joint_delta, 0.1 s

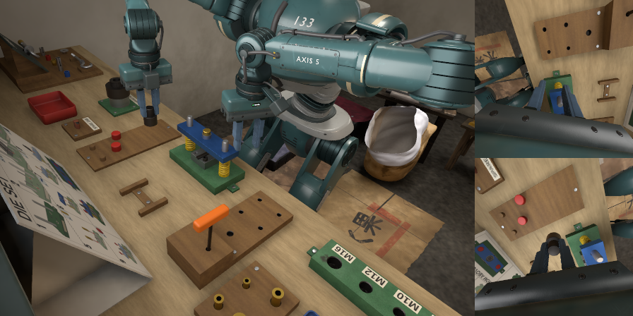R joints 115 35 -114 108 -74 76 -12, 430 -132 133, 1 0 -100, -98 19 -1, 21. L joints 114 43 -105 124 106 -81 -35, 351 136 152, -1 -1 -100, 92 -39 0, 32. Torso joints 351. Base. Camera 796 547 573, -57 -55 -61, -74 67 7

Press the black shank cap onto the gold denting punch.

R531433542494555526558479 L521628484531493459411500 B500500500
